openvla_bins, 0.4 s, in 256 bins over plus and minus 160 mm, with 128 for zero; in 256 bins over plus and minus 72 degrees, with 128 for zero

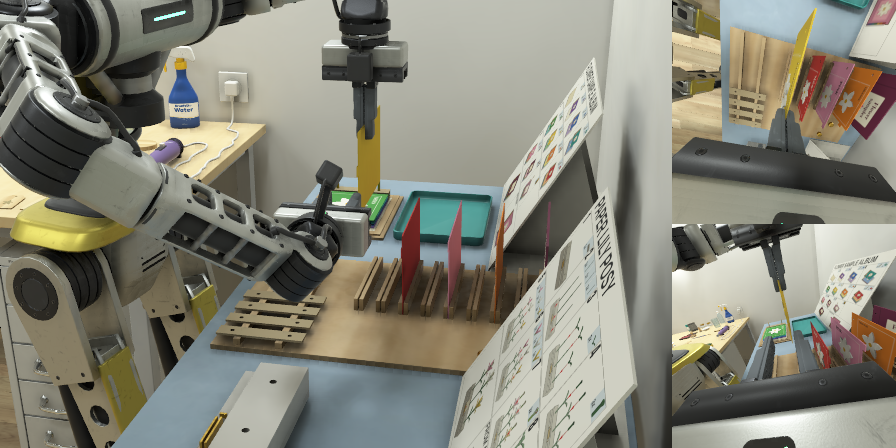R 6 -28 1171, 23 -36 90, 97 7 -22, 28. L 41 -132 1263, 2 93 37, 97 7 -22, 0. Base. Camera 585, -1 -93 -36

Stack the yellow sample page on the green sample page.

144 103 191 128 128 128 64 135 107 171 128 128 128 0 128 128 128
